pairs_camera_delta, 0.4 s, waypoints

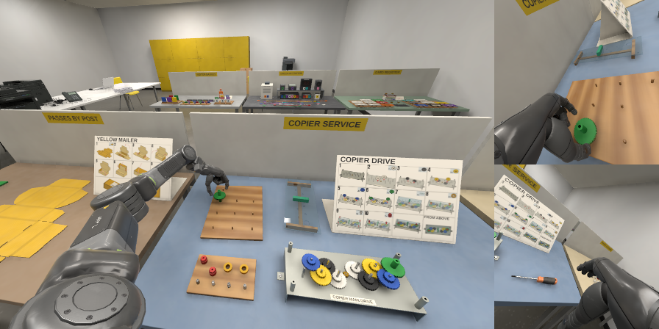R 577 334 168, 26 59 77, 51 -76 40, 96, tips 15 -12 123, 21 106 124, 4 106 125, -13 107 122, -28 104 102. L -129 116 830, 11 91 41, -85 30 -44, 40, tips 15 -9 125, 15 -85 125, 6 -43 74, -10 -40 66, -21 -40 59. Base. Head 38 30. Camera 608, -2 -85 -53

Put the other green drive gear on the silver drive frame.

R: position x=+0 y=+0 z=+0 thumb thumb_x=+0 thumb_y=+0 thumb_z=+0 ring ring_x=+0 ring_y=+0 ring_z=+0 | L: position x=+3 y=+0 z=+0 grip=+1 thumb thumb_x=+0 thumb_y=+0 thumb_z=+0 index index_x=+0 index_y=+0 index_z=+0 middle middle_x=+0 middle_y=+0 middle_z=+0 ring ring_x=+0 ring_y=+0 ring_z=+0 little little_x=+0 little_y=+0 little_z=+0
